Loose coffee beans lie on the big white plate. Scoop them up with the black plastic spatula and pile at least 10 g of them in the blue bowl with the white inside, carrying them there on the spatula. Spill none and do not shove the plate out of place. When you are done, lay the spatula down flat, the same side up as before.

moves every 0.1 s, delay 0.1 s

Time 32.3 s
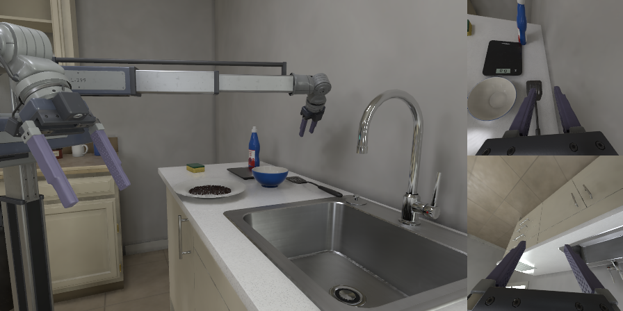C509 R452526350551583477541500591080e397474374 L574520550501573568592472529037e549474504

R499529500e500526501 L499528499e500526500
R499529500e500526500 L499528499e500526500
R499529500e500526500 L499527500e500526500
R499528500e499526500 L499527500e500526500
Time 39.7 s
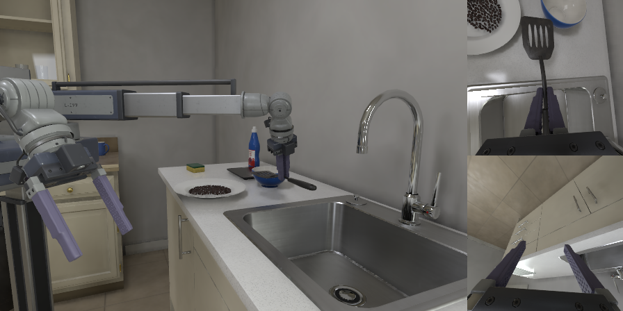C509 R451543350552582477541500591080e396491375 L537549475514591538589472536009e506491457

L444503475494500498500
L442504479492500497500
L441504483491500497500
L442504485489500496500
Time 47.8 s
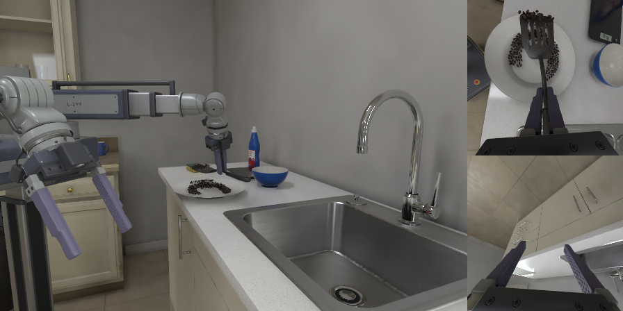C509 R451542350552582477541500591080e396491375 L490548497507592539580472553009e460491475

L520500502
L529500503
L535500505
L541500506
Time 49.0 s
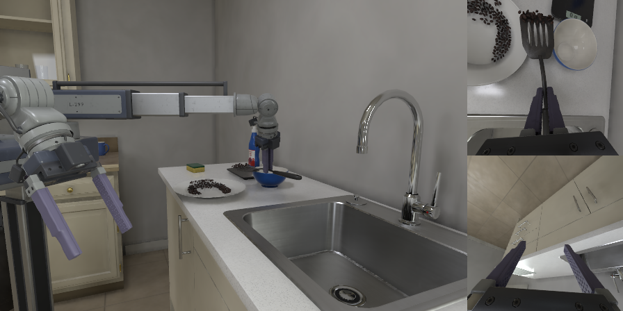C509 R451542350552582477541500591080e396491375 L530549504507592538580472553009e500491481

L544499514
L542499514
L539499514
L533499512
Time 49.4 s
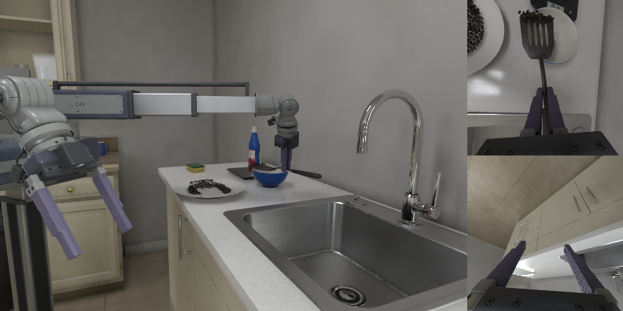C509 R451542350552582477541500591080e396491375 L549549510507592538580472553009e517491485

L525499510
L517499507
L510499504
L505499501
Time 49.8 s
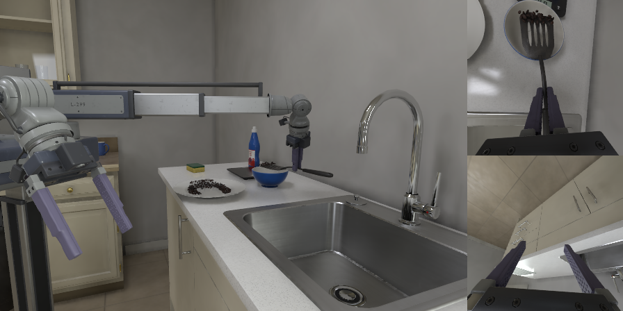C509 R451542350552582477541500591080e396491375 L558549513507592538580472553009e528491489

hold
hold
hold
L500497500501500497500
L501496501502499494500
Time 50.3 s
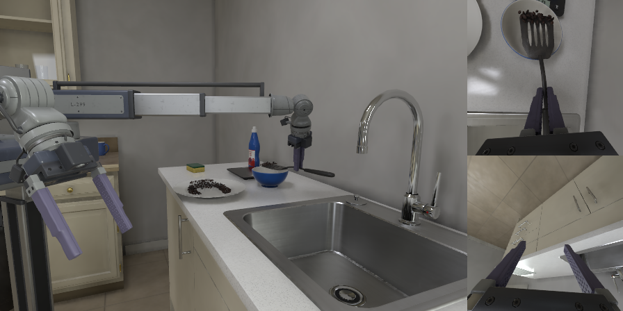C509 R451542350552582477541500591080e396491375 L559549513507592538580472553009e529491489

L502492503504499488500
L503489504505498483500
L504486505504498479500
L504484505502497478500
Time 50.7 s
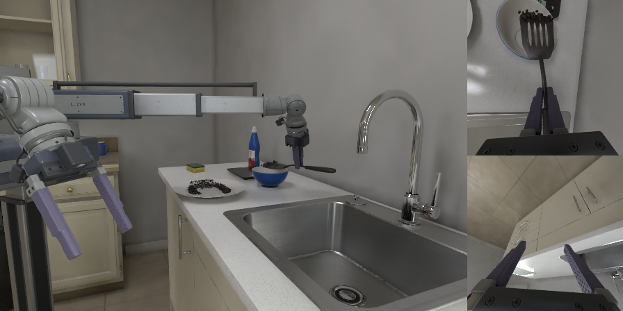C509 R451542350552582477541500591080e396491375 L560547514518589542575460553009e523491488

L504483506501497478500
L503483507499496478500
L502482508498496478500
L501481508497496479500
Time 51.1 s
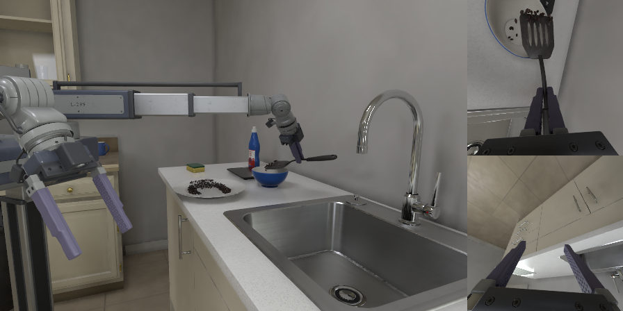C509 R451542350552582477541500591080e396491375 L562541517543579544556439556009e511491489

L499482507496496481500
L498485506497496485500
L501495503501499497500
L505505500505502509500
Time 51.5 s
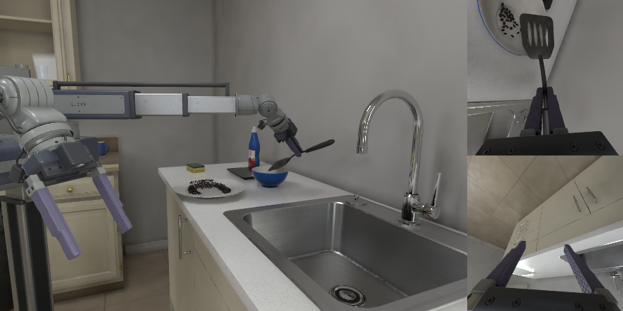C509 R451542350552582477541500591080e396491375 L562535520557570543539431561009e501491492

L506512497507504517500
L503513495507503520500
L498512492507503521500
L492511488505503521500
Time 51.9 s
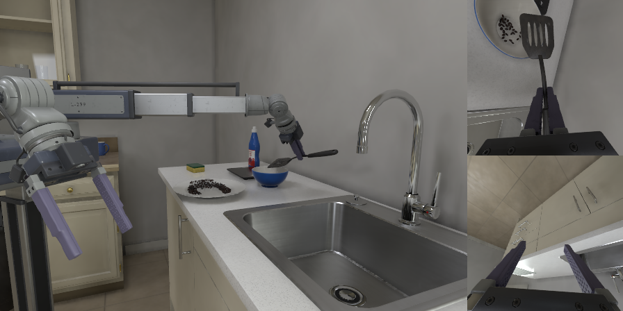C509 R451542350552582477541500591080e396491375 L563539519546576546552435555009e509491489

L479511479503505520500
L465511471500506518500
L453509466499508514500
L446507467498510511500
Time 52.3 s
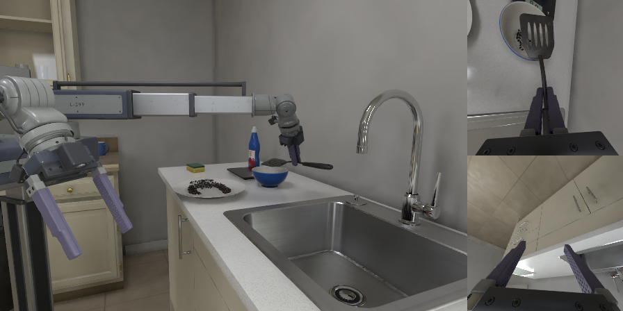C509 R451542350552582477541500591080e396491375 L555544511527584548572450547009e514491483

L442506469498512509500
L441505471498512508500
L442505471498512507500
L443505470497513506500
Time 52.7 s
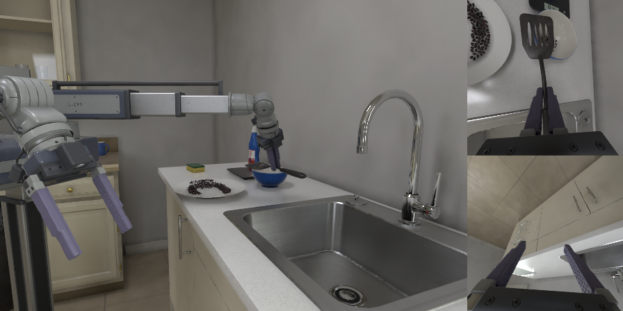C509 R451542350552582477541500591080e396491375 L534546500524588542584460537009e497491476

L444505468497513505500
L446505467496513504500
L446505464494513503500
L447506464493513503500
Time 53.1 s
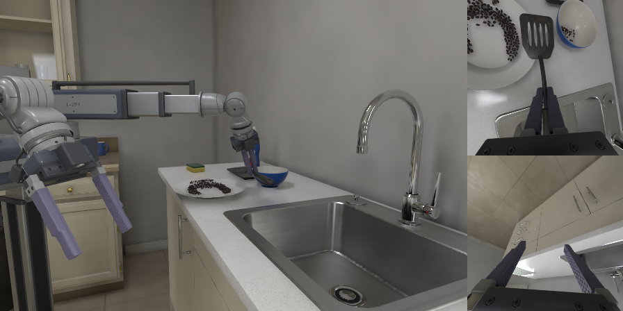C509 R451542350552582477541500591080e396491375 L516548489524590535591466525009e476491470

L446506463491513502500
L448506463491513502500
L449505463489512502500
L454505465487510502500
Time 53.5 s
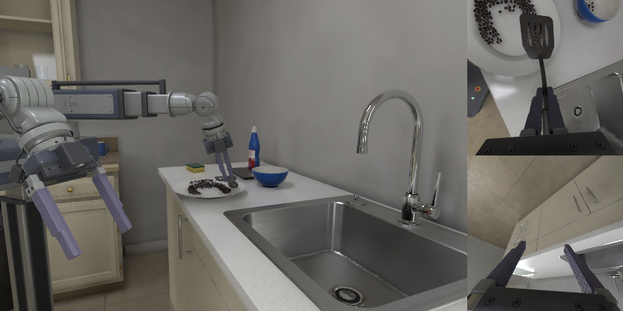C509 R451542350552582477541500591080e396491375 L493550474527594520595471511009e454491467

L466504476484506501500
L480502489482503500500
L497500506484500500500
L510498517487498500500
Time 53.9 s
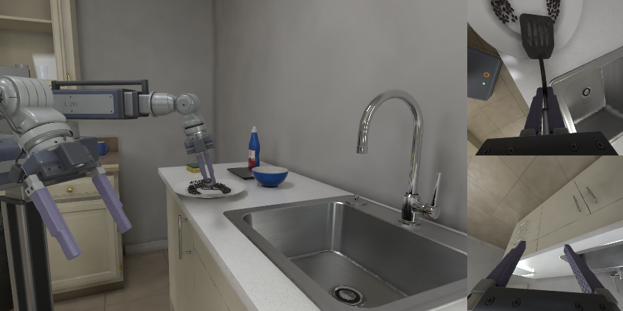C509 R451542350552582477541500591080e396491375 L482551467526596498596474509009e441491470

L522498523492492500500
L530499524496485500500
L533499523500480500500
L533499522501478500500
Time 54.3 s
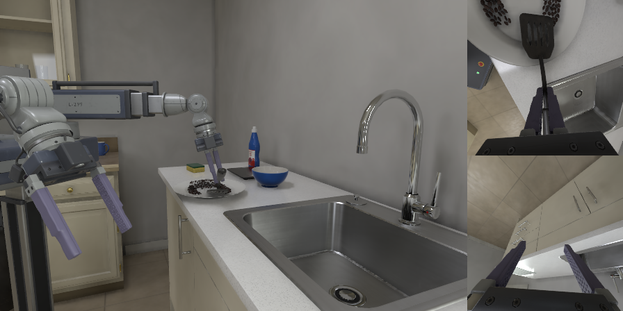C509 R451542350552582477541500591080e396491375 L490551475527596492594476523009e447491480

L530499523500478499500
L527499524500478499500
L523499525500479499500
L521499526501478500500
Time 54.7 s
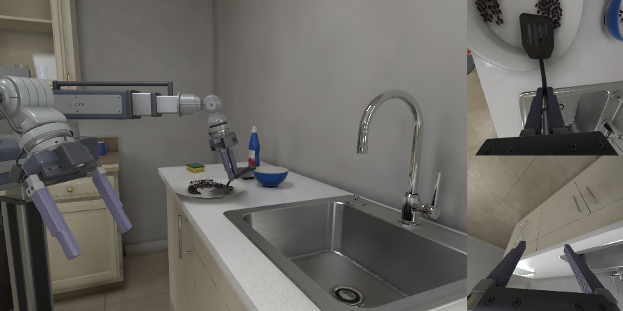C509 R451542350552582477541500591080e396491375 L501551483528596500584476549009e457491483

L518499527501478500500
L516499528500478500500
L512499528500479499500
L510499529500479499500
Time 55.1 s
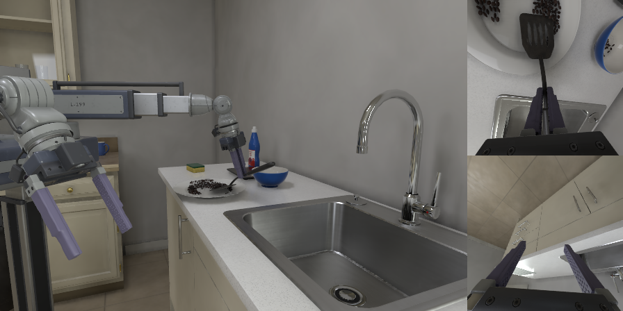C509 R451542350552582477541500591080e396491375 L508551493527596508567476570009e465491487

L507499529501478500500
L506499529500478500500
L503499529500478500500
L500499528500478500500
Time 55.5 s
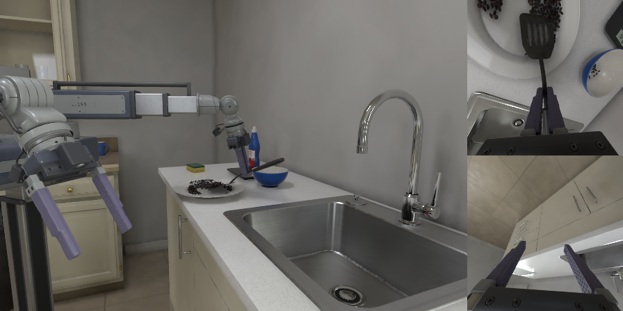C509 R451542350552582477541500591080e396491375 L511551503524596514548475584009e470491492

L496499528501478500500
L494499527501478500500
L490499525501479500500
L488499522500479500500
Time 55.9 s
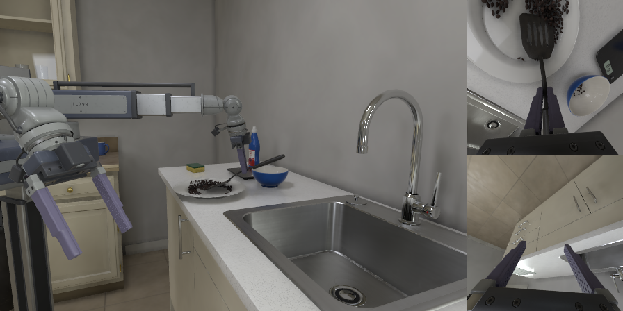C509 R451542350552582477541500591080e396491375 L510551514519596521519475595009e473491497

L489500515501483502500
L492500506501489506500
L494501493502497511500
L494500481502505514500
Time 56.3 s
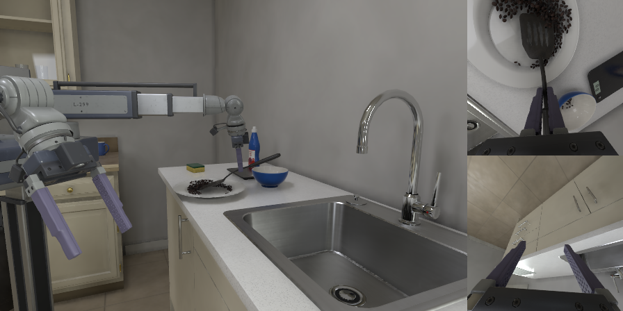C509 R451542350552582477541500591080e396491375 L506551519510596525501475597009e474491501

L496499471502512513500
L499498468502517511500
L503498466502520508500
L505498467501521505500
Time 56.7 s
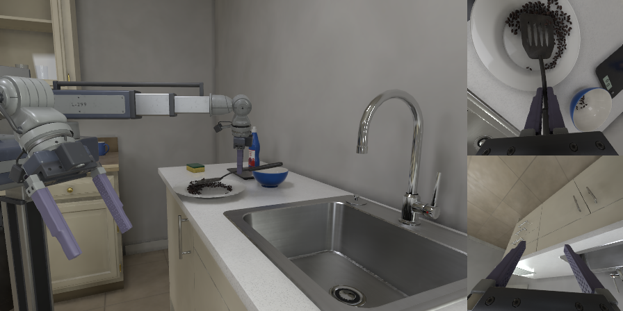C509 R451542350552582477541500591080e396491375 L505551509498596528520473594009e481491492

L507499468501521503500
L508499471501519502500
L507499477500514501500
L505499485500509500500
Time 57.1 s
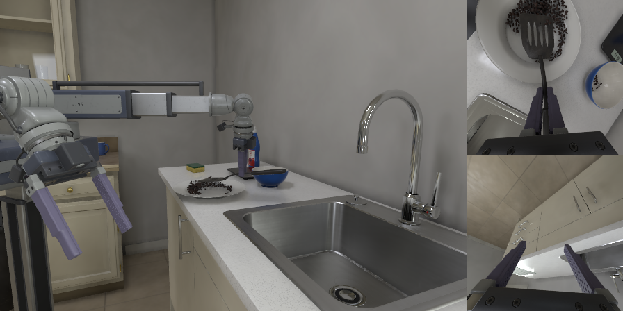C509 R451542350552582477541500591080e396491375 L508551498502596529545473585009e481491482

L502499492
L500499497
hold
L499499500500500500500
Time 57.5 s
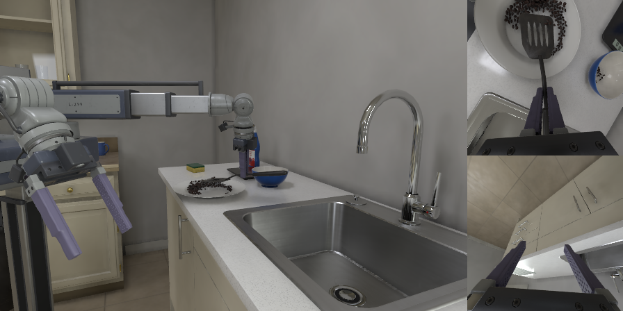C509 R451542350552582477541500591080e396491375 L509551495503596529549473583009e481491478

hold
L500499500
R500500500 L500500500
R500505500e500506501 L500504500e500506499
R500513500e500514501 L499512500e500514499
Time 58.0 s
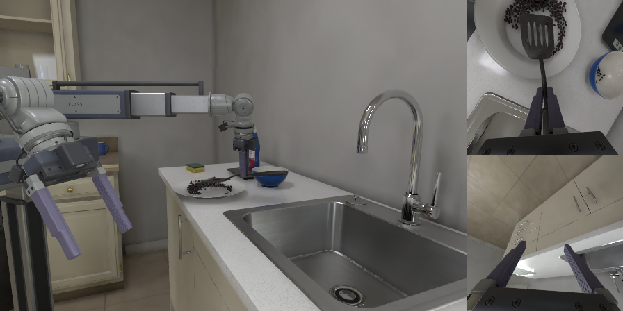C509 R451542350552582477541500591080e396491375 L509551495503596529549473583009e481491478

R500521500e501521500 L499521500e500521500
R500526500e500526500 L500526499e500526500
R499524500e499526500 L500524499e500526499
R499518500e499519500 L500518500e500519499
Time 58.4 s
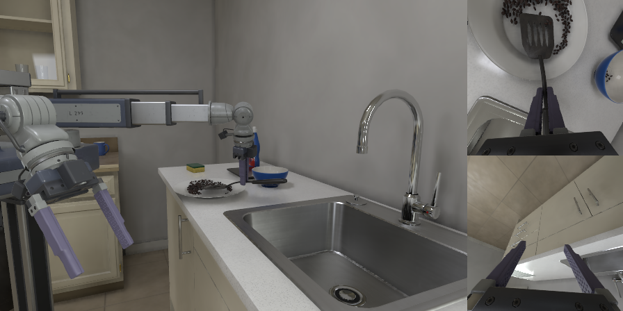C509 R452550350552582477541500591080e396497375 L509559495503596529549473583009e481497478

hold
hold
hold
hold
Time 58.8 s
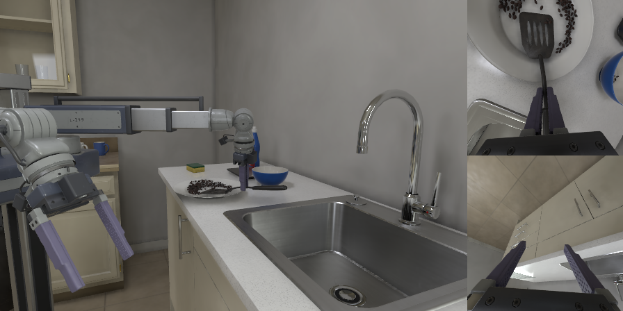C509 R451554350552582477541500591080e396502375 L509562495503596529549473583009e481502478

hold
L496499502
L493499504
L487499508500500499500
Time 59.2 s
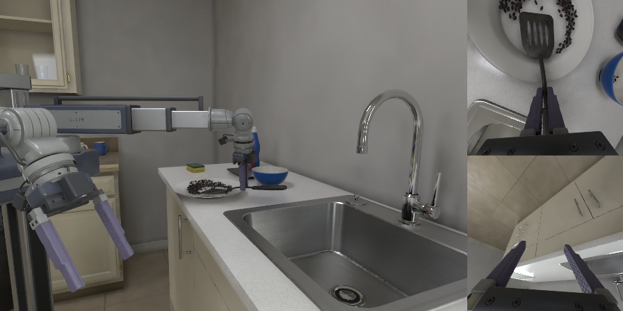C509 R451554350552582477541500591080e396502375 L508562495503596529549473583009e481502478

L484499510499500499500
L482499512
L482500512499500499500
L482500512
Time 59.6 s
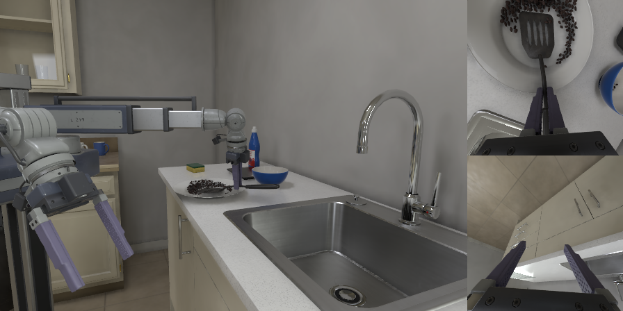C509 R451554350552582477541500591080e396502375 L503562499504596528549473583009e476502482

L483499511500501499500
L484499505500506500500
L486499498500510500500
L490499495500511500500
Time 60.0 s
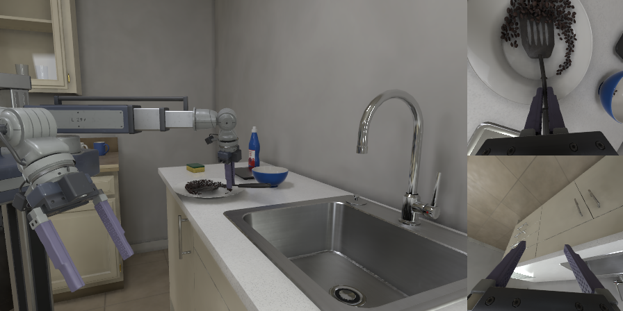C509 R451554350552582477541500591080e396502375 L496562503506596528553473581009e469502485

L495499496
L501499502500496500500
L506499509500487500500
L507499514502480502500
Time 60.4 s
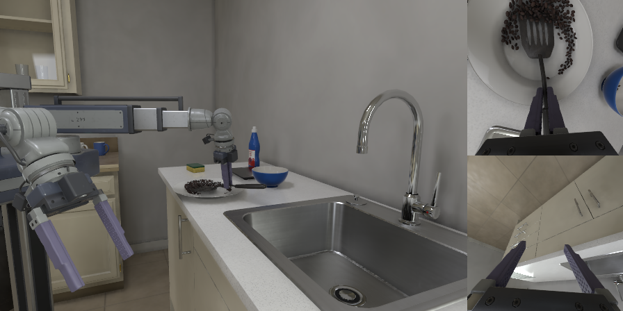C509 R451554350552582477541500591080e396502375 L495562502507596528555473579009e465502485

L506498515503480504500
L504496513504483507500
L502495510504488508500
L501495505503493508500
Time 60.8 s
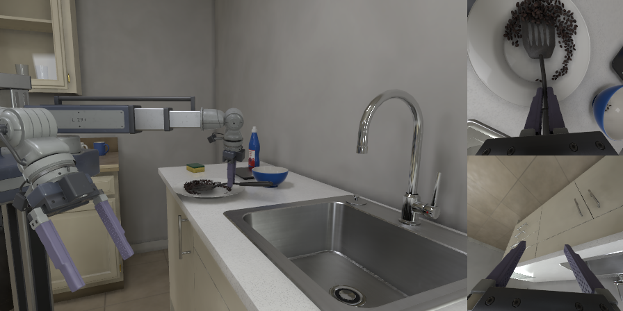C509 R451554350552582477541500591080e396502375 L497562507495595531537473589009e474502487

L500496501502497506500
hold
hold
hold
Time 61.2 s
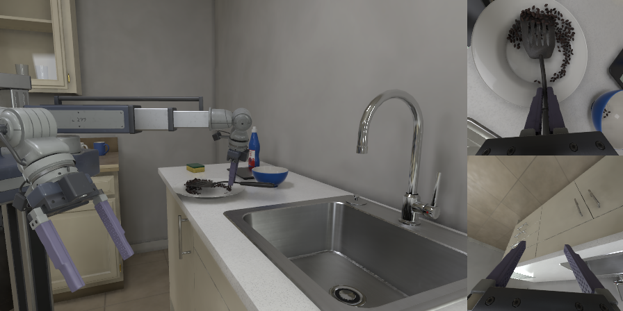C509 R451554350552582477541500591080e396502375 L498561508487593533535473590009e481502487

hold
L500499500
hold
hold
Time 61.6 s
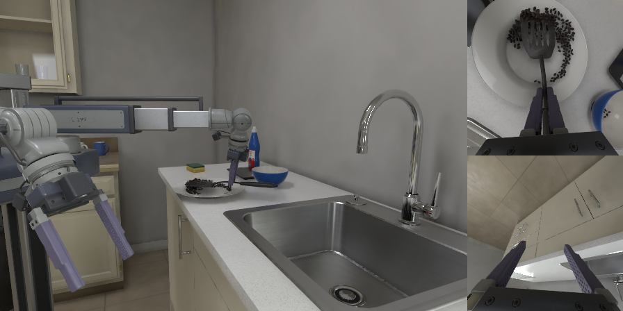C509 R451554350552582477541500591080e396502375 L498561508487593533535473590009e480502487

hold
R500497499 L500496500
R500490499e500491500 L499490500e499491499
R500481500e500482500 L499481500e499482499
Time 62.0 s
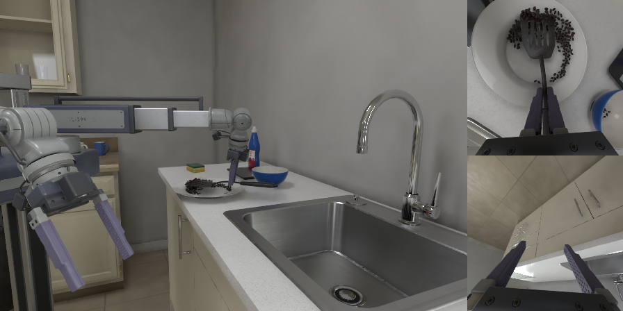C509 R451553350552582477541500591080e396502375 L498560508487593533535473590009e481502487

R499474500e498476501 L499473500e500476498
R499471500e499474501 L500471500e500474498
R499474500e500475500 L500474499e500475499
R500482500e500482500 L500481499e499482500
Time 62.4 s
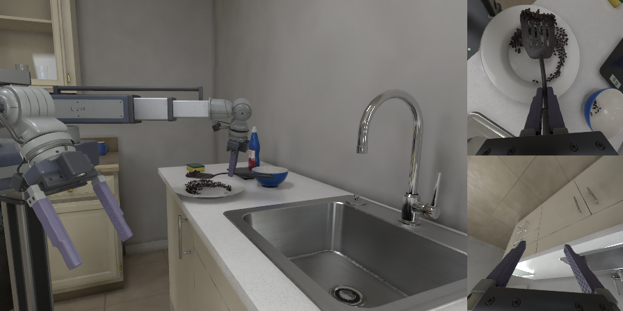C509 R451544350553582477541500591080e396494375 L498552508487593533535473590009e480494487

hold
hold
hold
hold
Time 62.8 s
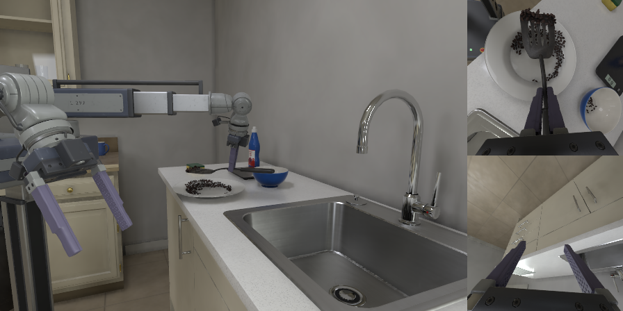C509 R451541350552582477541500591080e396490375 L498548508487593533535473590009e481490487

hold
L502499500
L507499501501501500500
L514498501501502501500
L521498502501503501500
L530498502500504501500
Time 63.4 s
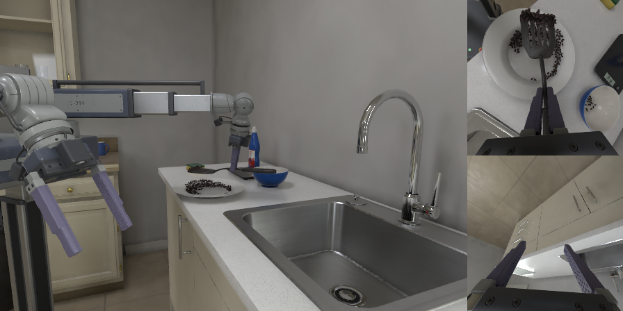C509 R451541350552582477541500591080e396490375 L499548508487593534536473589009e483490487

L537498503500506500500
L543499504500506500500
L545499506500507500500
L545499506500506500500
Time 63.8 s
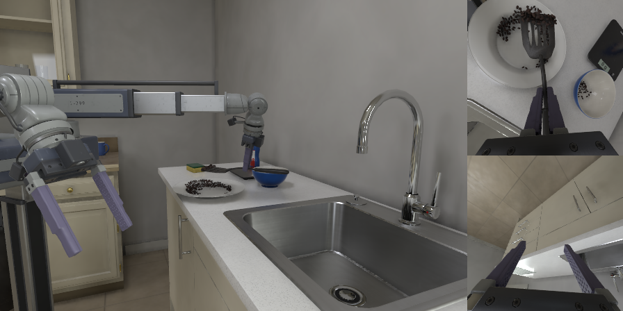C509 R451541350552582477541500591080e396490375 L513548509488593535542473586009e495490487

L545498507500507500500
L544498507500507499500
L543498508500507499500
L543498508500506499500
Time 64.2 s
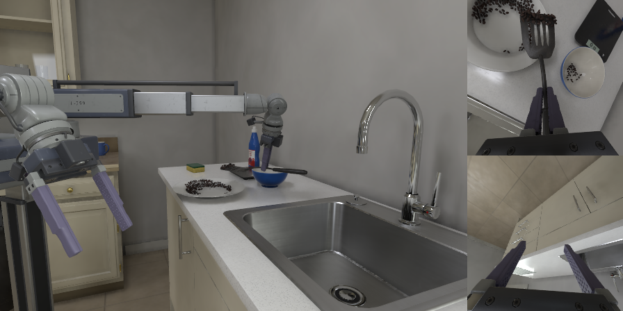C509 R452541350552582477541500591080e396490375 L528548511490593536549473583009e510490488

L543498509500506500500
L544498509500507500500
L542499510500507500500
L541498510500506500500
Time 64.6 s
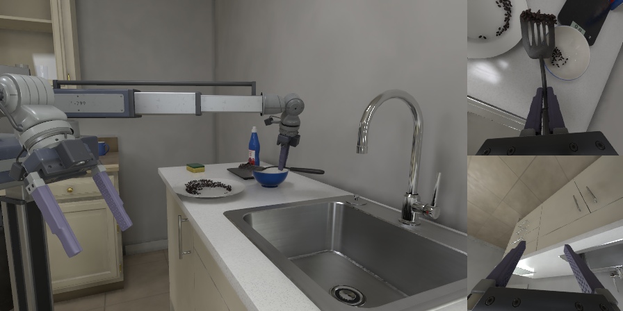C509 R451541350552582477541500591080e396490375 L544548514494593537555473579009e524490491

L538498511500506500500
L533498510500505500500
L526498508500504499500
L517498505500503499500
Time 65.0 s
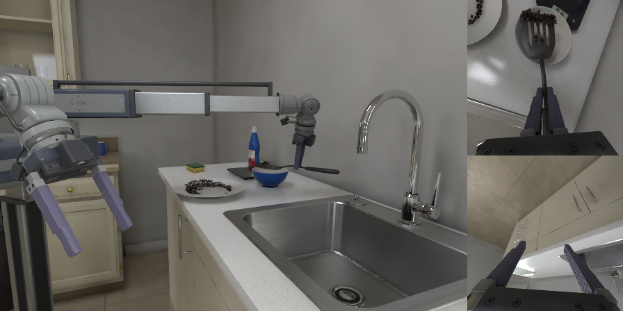C509 R452541350552582477541500591080e396490375 L561548518497593537562473573009e537490494

L511498503
hold
hold
hold
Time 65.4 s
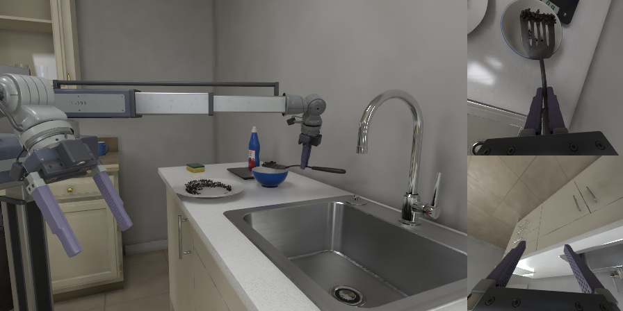C509 R452541350552582477541500591080e396490375 L566548520498593537564472572009e542490495

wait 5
L499497500501500498500
L500495501503500494500
L502492503506499489500
L503488505508498484500
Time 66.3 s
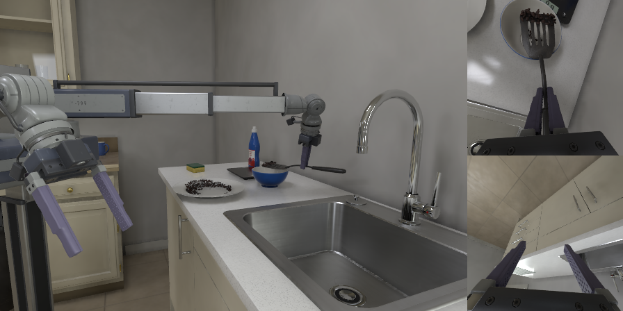C509 R452541350552582477541500591080e396490375 L566548520501592539563470571009e540490495

L503485506509498481500
L502483507508497479500
L501482507506497478500
L501481508504496478500
